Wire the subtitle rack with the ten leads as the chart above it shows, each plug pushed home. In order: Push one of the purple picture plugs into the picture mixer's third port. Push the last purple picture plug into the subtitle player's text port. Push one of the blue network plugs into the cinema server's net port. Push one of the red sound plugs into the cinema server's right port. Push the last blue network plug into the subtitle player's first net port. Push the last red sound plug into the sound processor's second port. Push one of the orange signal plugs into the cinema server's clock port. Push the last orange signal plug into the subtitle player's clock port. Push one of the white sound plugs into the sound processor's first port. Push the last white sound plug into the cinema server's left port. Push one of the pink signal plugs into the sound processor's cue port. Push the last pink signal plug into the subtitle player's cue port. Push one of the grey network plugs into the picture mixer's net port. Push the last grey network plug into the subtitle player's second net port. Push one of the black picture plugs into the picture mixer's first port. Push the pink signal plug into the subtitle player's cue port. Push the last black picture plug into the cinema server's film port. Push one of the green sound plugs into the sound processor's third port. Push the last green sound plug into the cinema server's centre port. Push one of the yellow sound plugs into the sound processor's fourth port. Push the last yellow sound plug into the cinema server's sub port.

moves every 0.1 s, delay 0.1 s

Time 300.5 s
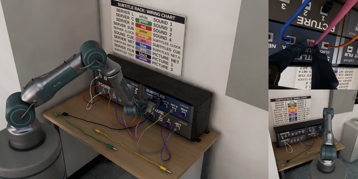C531 R528747626549533581417489555020e452640560

R466477467500499500500
R458482476498493501500
R450490490497487502510
R445499503496482502500
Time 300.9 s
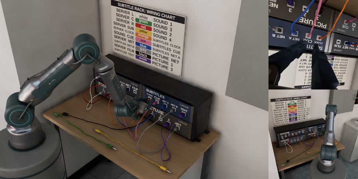C531 R514739615544535583414489550020e446629552

R443505511495480502500
R443509515494479502500
R443510516494478501500
R443511516494478501500
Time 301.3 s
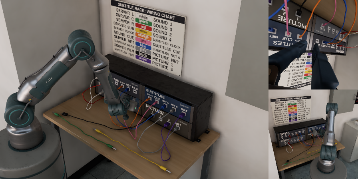C531 R492742620521541589404490527021e443626554

R443511516494479501500
R443511516494479501500
R444512516494479500500
R445512516494479500500
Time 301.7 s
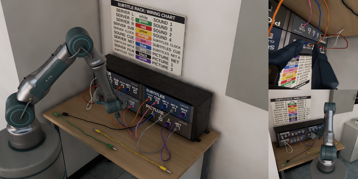C531 R470746626495548587400490500030e440626560

R445512517494479500500
R445512516494479499500
R445513516495479498500
R446513515495479498500
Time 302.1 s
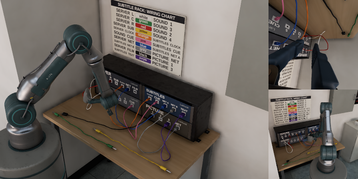C531 R448752633472555578404490472030e437626569

R446513515495479498500
R447512515495480497500
R447513515495480497500
R447513515495480497500
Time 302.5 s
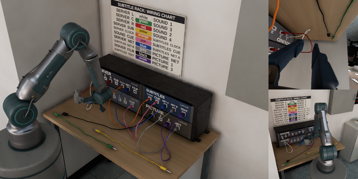C531 R427757639454562564416491447030e430628581

R448514515496480496500
R448515515496480496500
R449517514496480496500
R451519514497480496500
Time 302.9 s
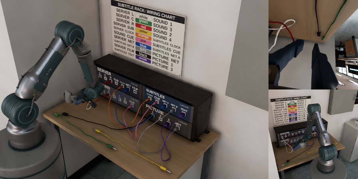C531 R409763644443567547431491428030e424630591

R454521513497481495500
R465521509498483496500
R478519505498487497500
R491511501499492498500
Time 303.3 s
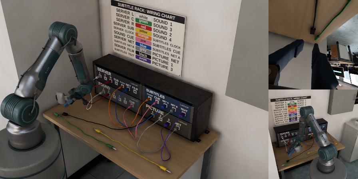C531 R390773650436573526454491412030e413637606

R497503499500497499500
hold
R500499499
hold
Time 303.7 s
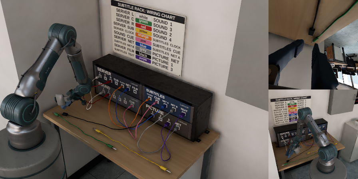C531 R388775650436574522458491410030e413638607

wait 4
R500499499
hold
hold
R498510500504501507500
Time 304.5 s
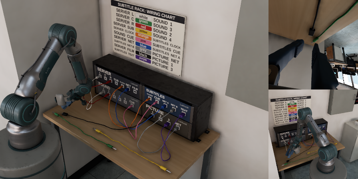C531 R389775650436574522458491410030e413638607

R496521501507501514500
R497526501508501517500
R498522500507501515500
R498519499505501510500
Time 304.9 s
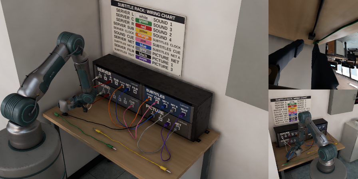C531 R387784651423557529459491409030e423654612

R498517499
R499511500
R500506499
hold
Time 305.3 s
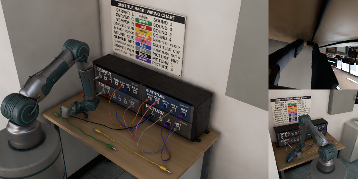C531 R387789651421553531459492409030e426661613

hold
R500501499499500500482
hold
hold
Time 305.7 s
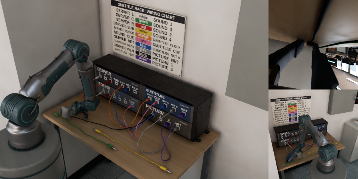C531 R387789651421553531459492409029e426662614

hold
hold
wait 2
R499501498499500499500
hold
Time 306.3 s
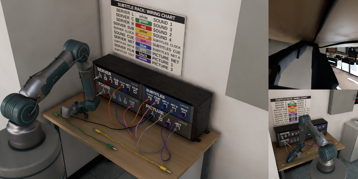C531 R387789651421553531459491409020e426662614

hold
R501490497500507500500
R503477496499514500500
R508462492500519500500
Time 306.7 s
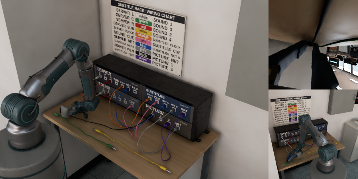C531 R388785651425554538450491414020e426657611

R512455487500520500500
R520453484500520500500
R525455483500520501500
R531460483500520501500
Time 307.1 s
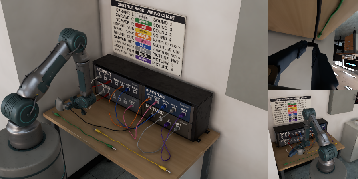C531 R395767645439554558428491432020e426638598

R535464483500520501500
R540467485500520500500
R544471486500520500500
R547476488500521500500
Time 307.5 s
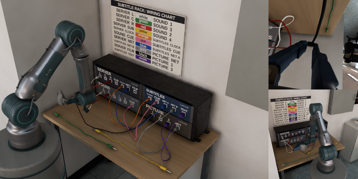C531 R409755640455554571413490452020e427628586

R550479491500521500500
R551483494500521500500
R553486496500521500500
R554490498500521500500
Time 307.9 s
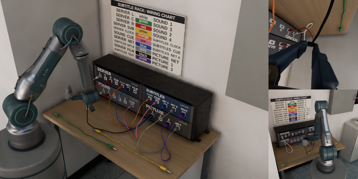C531 R430748636477554581403489479020e427620573

R555492500500521500500
R555495503500521500500
R555496505500521500500
R554499508500521500500
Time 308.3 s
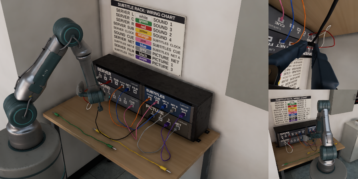C531 R455745637503554584401488511020e429619568

R554501510500522499500
R553503513500522499500
R551503516500522500500
R549504520500521500500
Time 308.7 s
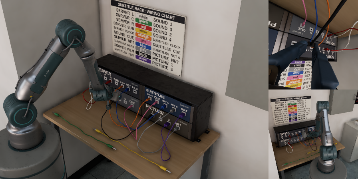C531 R477747642527554579409488539020e430622572

R546505522500521500500
R536505521500518499500
R524503518500515499500
R511501511
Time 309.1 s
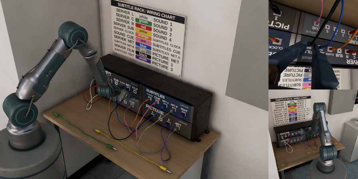C531 R493749649544554571420488559020e431626578

R502499505500503500500
hold
R498499500
hold
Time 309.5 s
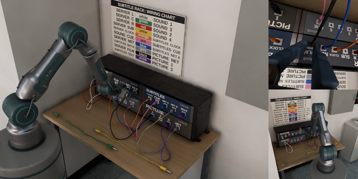C531 R494749651548555569423488563020e430628581

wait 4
R498498500
hold
R498498500
hold
hold
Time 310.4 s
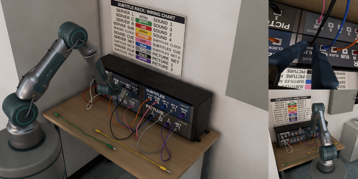C531 R494749651548555569423488563020e430628581

R498498501499501499500
R499498503499501498500
R500498505499501498500
R502499505
R502499504
